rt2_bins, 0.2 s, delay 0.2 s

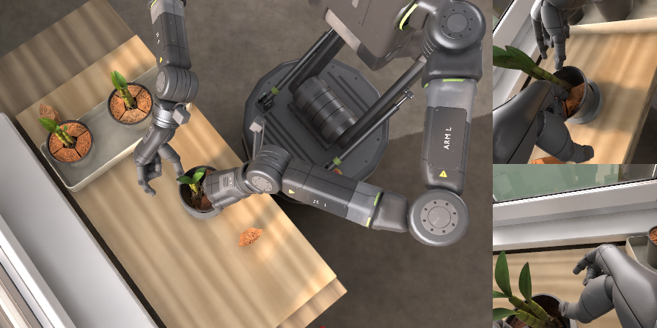R 576 46 105, 17 69 -71, 97 -24 0, 32, tips 16 14 125, 15 79 125, 6 43 74, -10 40 66, -21 39 60. L 470 136 75, -9 7 -99, -81 58 11, 51, tips 15 -2 124, 15 -93 125, 6 -44 74, -10 -40 66, -21 -39 60. Base. Camera 617 386 1239, -18 -23 -96, -78 62 0

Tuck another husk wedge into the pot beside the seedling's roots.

0 128 128 128 128 128 128 168 128 128 128 128 128 128 128 128 128 128 128 128 128 128 128 127 128 131 127 125 127 128 128 128 128 128 128 128 128 128 128 128 128 128 128 128 128 128 128 128
